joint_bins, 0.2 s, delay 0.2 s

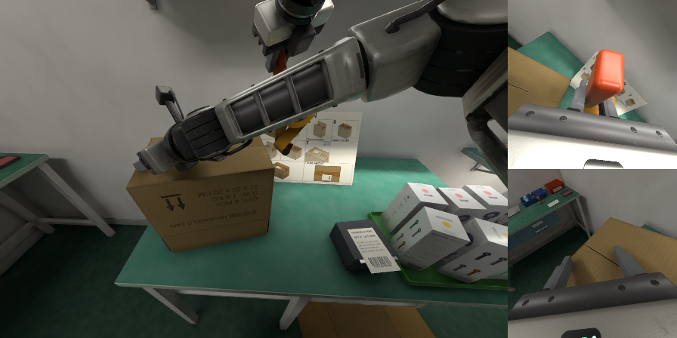R joints 117 -1 -113 98 -135 26 84, 437 218 303, 44 74 -51, 86 -51 0, 76. L joints 140 -6 -117 70 -79 72 100, 549 -49 469, 72 11 -68, 38 -88 27, 22. Torso joints 424. Base. Head 0 40. Camera 124 -1 527, 77 0 -64, 0 -100 0

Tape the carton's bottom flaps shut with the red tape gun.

128 128 128 128 128 128 128 176 129 127 128 137 123 124 120 1 128 128 128 128 128 128
